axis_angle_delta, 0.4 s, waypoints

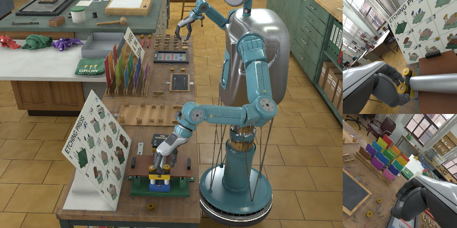R 345 -421 210, 0 0 -100, 100 0 0, 27, tips 14 26 124, 21 68 125, 4 68 125. L 394 679 125, 1 1 -100, -76 -65 -1, 31, tips 15 -24 124, 24 -70 126, 6 -70 125. Base. Camera 340 1636 949, 3 -85 -53, -100 -4 0

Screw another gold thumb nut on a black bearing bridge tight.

right gripper: 2.7; thumb: 0.0 0.0 0.0; index: 0.0 0.0 0.0; middle: 0.0 0.0 0.0
left position: 0.0 0.3 -0.1; rotation: -0.10 0.04 0.99 38.0; gripper: 3.2; thumb: 0.0 0.1 0.0; index: 0.0 -0.1 0.0; middle: 0.0 -0.1 0.1
base: 0.0 0.0 0.0
